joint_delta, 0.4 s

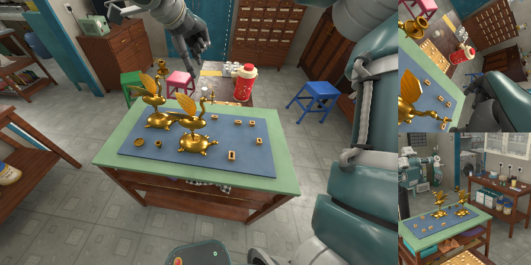R joints 132 21 -109 92 89 -103 75, 539 -80 397, -13 -33 -93, 93 -37 1, 41, tips 15 8 124, 15 85 126, 7 43 74, -10 40 66, -22 40 59. Torso joints 647. Base. Camera 130 -16 585, 64 -11 -76, -18 -98 0

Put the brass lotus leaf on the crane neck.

R488489505504487506522501t500500500i500500500m500500499r500500500l500500500 B500500500
